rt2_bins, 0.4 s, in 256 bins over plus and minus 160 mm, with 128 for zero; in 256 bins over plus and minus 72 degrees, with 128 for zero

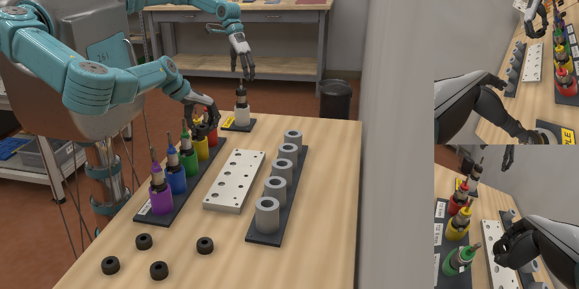R 387 -6 183, 0 0 -100, 73 68 0, 33, tips 16 22 124, 24 70 125, 6 71 126. L 413 335 241, 0 0 -100, -71 70 0, 96, tips 15 12 123, 24 -105 124, 7 -106 126. Base. Camera 805 -1007 702, -31 83 -47, 95 32 -6

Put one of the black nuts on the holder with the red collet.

0 108 196 151 128 128 129 207 128 127 128 128 128 128 128 128 128 128 128 128 128 128 128 0 128 128 128 128 128 128 128 128 128 128 128 128
